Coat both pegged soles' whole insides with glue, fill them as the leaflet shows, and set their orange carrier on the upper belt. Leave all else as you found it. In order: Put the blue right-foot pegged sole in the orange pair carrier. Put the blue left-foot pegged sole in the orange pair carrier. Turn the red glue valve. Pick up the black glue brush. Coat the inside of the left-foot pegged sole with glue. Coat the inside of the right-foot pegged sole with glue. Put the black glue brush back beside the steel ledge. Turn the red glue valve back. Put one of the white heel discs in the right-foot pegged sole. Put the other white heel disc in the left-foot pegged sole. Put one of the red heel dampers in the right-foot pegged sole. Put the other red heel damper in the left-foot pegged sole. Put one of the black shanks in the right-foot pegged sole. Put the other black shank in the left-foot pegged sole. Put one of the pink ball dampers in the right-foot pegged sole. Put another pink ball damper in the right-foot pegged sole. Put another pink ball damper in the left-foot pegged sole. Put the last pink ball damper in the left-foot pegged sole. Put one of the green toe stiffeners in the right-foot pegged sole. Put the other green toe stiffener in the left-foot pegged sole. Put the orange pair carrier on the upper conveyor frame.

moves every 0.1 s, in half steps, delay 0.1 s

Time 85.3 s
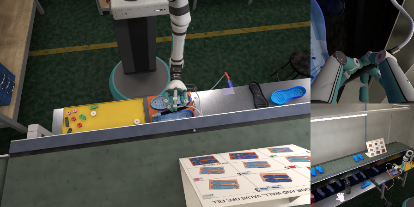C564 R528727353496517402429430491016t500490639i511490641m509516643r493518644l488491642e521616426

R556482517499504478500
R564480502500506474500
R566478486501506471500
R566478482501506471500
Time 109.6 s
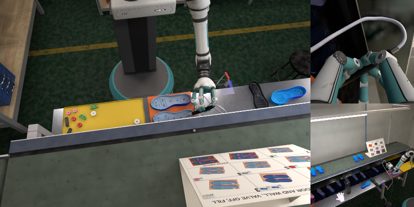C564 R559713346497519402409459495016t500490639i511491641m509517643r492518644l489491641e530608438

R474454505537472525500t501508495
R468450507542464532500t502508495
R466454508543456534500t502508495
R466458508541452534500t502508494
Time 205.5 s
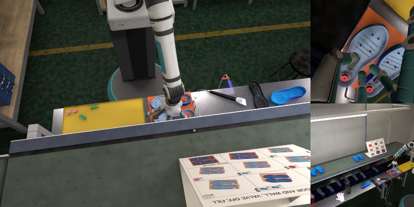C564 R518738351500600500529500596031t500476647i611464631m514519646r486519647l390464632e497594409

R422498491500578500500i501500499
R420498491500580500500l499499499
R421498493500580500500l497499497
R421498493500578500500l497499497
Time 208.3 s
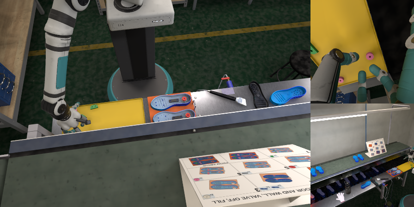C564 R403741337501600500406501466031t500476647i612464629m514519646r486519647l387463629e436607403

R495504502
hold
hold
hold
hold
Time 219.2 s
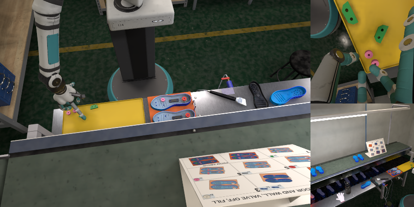C564 R392743370500600500408500460031t500476647i610464632m514519647r486519646l389464631e426597416

R496546482
R498550486
R499538494
R500520500t500502500i503499497m499498500r501499500l498499498
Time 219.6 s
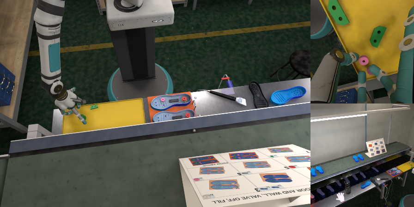C564 R391753366500600501408501460031t500476647i610464632m514519647r486519646l389464631e424606411

Rt500506500m497496500r503496500
Rm497496500
R501502502t500505500m497496500r503496500l499500499
Rt500501499m499499499r501499499
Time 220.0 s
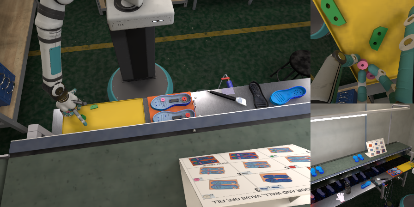C564 R391754366500600500408500460023t500481647i610464632m511516647r488516647l388463630e424606411

Rt500504498i501500499m498497498r502497498l501501501
R502498504i498501502m498497498l503501503
R503478503i497501503l504501504
R510452502i497501503l504501503
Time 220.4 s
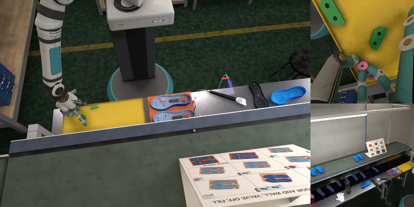C564 R391754366500600500408500460019t500483646i608465633m510515646r489514646l391465633e424605411

R532426503500504500500i497501502r502498499l503501503
R560418507500508500500l503501502
R593442507500510500500i499500500l504501503
R615474509500512500500
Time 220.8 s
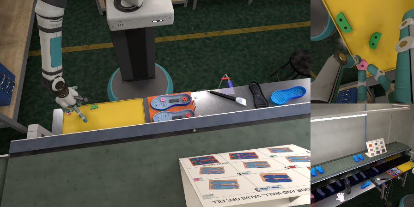C564 R398741366500600500407500463019t500483646i603467638m510515646r490514646l395466636e430595415

R626494508500512500500l504501503
R626498508500512500500
R625498511499512498500
R625498511501512497500
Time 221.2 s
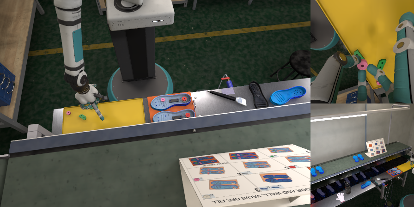C564 R424738368499600500404499471019t500483646i600468640m510515646r490514646l399467639e444587414

R625498511501512497500
R627500510499512498500
R627498510499512498500
R624498509499512498500
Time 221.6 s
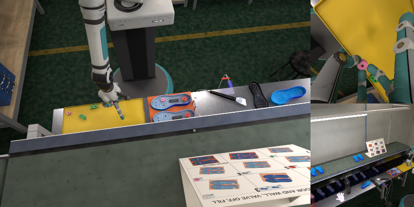C564 R451738370499600500402499480019t500483646i600468640m510515646r490514646l400467640e459583413

R624498509499512498500
R624498509499512498500
R624498509499512498500
R624500509501512497500
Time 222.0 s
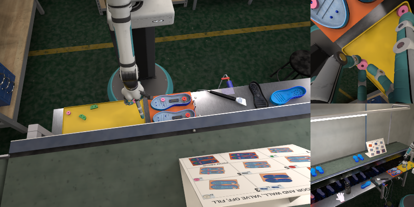C564 R478738372499600500401499489019t500483646i600468640m510515646r490514646l400467640e475582414

R623506507501512497500
R618512505499512498500
R590524506499508498500
R556532504501504497500
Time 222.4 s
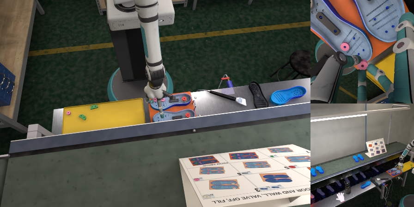C564 R508740374499600500400499499019t500483646i600468640m510515646r490514646l400467640e494586414

R523524503501502497500
R505508502
hold
hold
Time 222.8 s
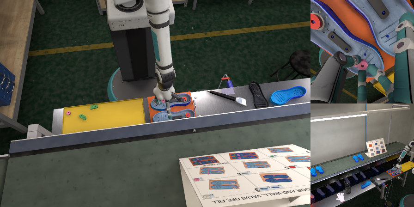C564 R513744374500600500400500501019t500483646i600468640m510515646r490514646l400467640e496589413

hold
R497498499
hold
R496498500
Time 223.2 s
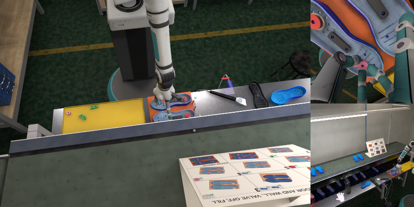C564 R513744374500600500400500501019t500483646i600468640m510515646r490514646l400467640e496589413

hold
hold
hold
R503508492
R506518484
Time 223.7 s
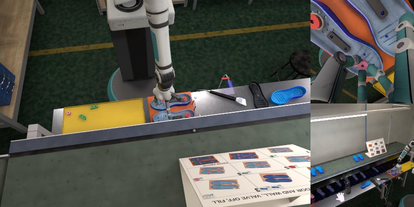C564 R512744374500600500400500501019t500483646i600468640m510515646r490514646l400467640e496589412

R504520489
R501514497
R499510503
R499508503
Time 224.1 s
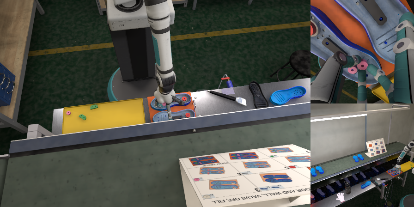C564 R514748371500600500400500501019t500483646i600468640m510515646r490514646l400467640e497592410

R498508501
R498506501
hold
hold
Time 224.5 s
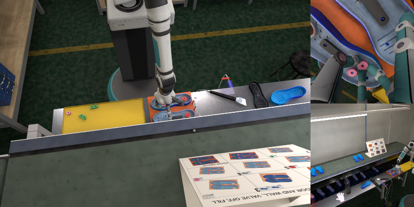C564 R514750371500600500400500501019t500483646i600468640m510515646r490514646l400467640e498594409

hold
hold
R498500501i504499497m499498500l499500499
R498502501t500501500i501500499m500499500r500499500l499500500
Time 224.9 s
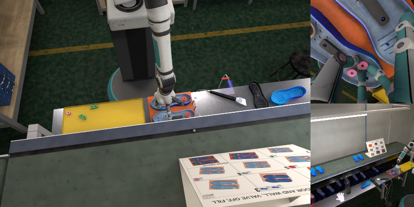C564 R514750371500600500400500501019t500483646i600468640m510515646r490514646l400467640e498594409

Rt500499500i501500500m500500499r500501500l500500501
Rm500501499r499501500
Rt500499500i502499499m501501500
Rt500499500m501501500r499501500l499500499
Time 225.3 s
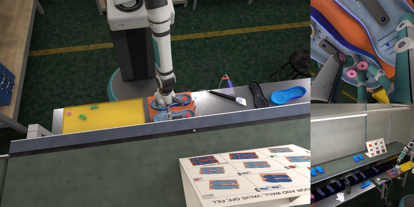C564 R514751371500600500400500501021t500482646i600468640m511516646r489515646l400468640e498594409

R496494502t500498500m501501500r499501500
R496486502l497499498
R496468502t500496500i506498495m502502500r498503500l496498497
R487452501500502500500i509497493l490497492
